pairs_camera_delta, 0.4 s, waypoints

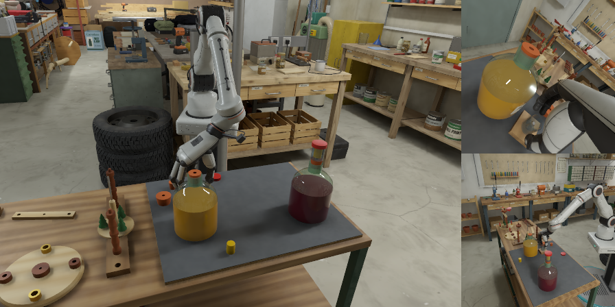R -120 115 1080, -3 89 46, -91 17 -39, 58, tips 22 27 177, 34 106 178, 9 106 178, -14 57 94, -30 55 85. Base. Camera 690, 3 -89 -46

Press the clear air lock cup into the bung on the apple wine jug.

position x=-1 y=+22 z=+11 rotation rx=-0.1 ry=+0.0 rz=+0.0 grip=-1 thumb thumb_x=+0 thumb_y=+0 thumb_z=+0 index index_x=+0 index_y=-1 index_z=+0 middle middle_x=+0 middle_y=+0 middle_z=+0 ring ring_x=+0 ring_y=+0 ring_z=+0 little little_x=+0 little_y=+0 little_z=+0
